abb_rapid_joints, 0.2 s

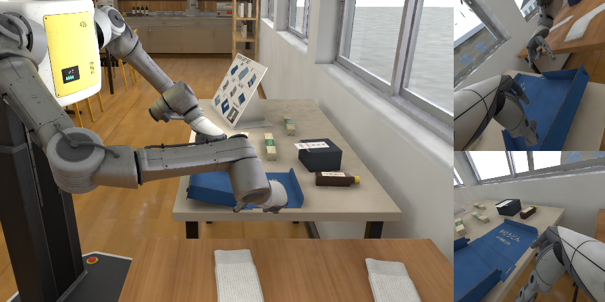R joints 48 34 -45 71 96 -57 2, 687 -97 45, -44 49 -75, 81 58 -9, 71, tips 9 -10 133, 16 107 136, 7 47 80, -11 44 71. L joints 29 31 -61 126 5 -88 62, 514 52 71, 6 -1 -100, -97 25 -6, 22, tips 15 -24 122, 17 -77 124, 7 -47 80, -11 -43 71. Torso joints 744. Base. Camera 840 -989 573, -24 89 -39, 97 26 0
T_ROB_R: MoveAbsJ [47.9,34.4,-45.1,71.3,96.1,-57.2,2.1], vmax, fine, tool0;
T_ROB_R: g_MoveTo 71.3;
T_ROB_R: Set_thumb [8.7,-10.4,132.7];
T_ROB_R: Set_index [16.2,107.2,135.7];
T_ROB_R: Set_middle [6.6,47.0,79.9];
T_ROB_R: Set_ring [-10.8,43.8,71.2];
T_ROB_L: MoveAbsJ [28.7,30.9,-60.9,126.1,4.5,-87.9,62.1], vmax, fine, tool0;
T_ROB_L: g_MoveTo 22.4;
T_ROB_L: Set_thumb [15.3,-23.8,122.0];
T_ROB_L: Set_index [16.9,-77.5,123.7];
T_ROB_L: Set_middle [6.7,-47.3,80.2];
T_ROB_L: Set_ring [-10.8,-43.0,71.1];
Set_torso [744.0];
Set_base [0.0,0.0,0.0];

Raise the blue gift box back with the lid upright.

T_ROB_R: MoveAbsJ [48.0,33.6,-44.6,69.2,97.5,-58.4,1.3], vmax, fine, tool0;
T_ROB_R: g_MoveTo 70.9;
T_ROB_R: Set_thumb [8.5,-10.6,133.4];
T_ROB_R: Set_index [15.7,111.1,134.5];
T_ROB_R: Set_middle [6.6,47.0,79.6];
T_ROB_R: Set_ring [-10.8,43.9,70.4];
T_ROB_L: MoveAbsJ [27.1,30.3,-61.9,123.6,3.9,-85.7,62.0], vmax, fine, tool0;
T_ROB_L: g_MoveTo 22.6;
T_ROB_L: Set_thumb [15.1,-23.7,122.0];
T_ROB_L: Set_index [16.8,-77.6,123.8];
T_ROB_L: Set_middle [6.7,-47.4,80.2];
Set_base [0.0,0.1,0.0];
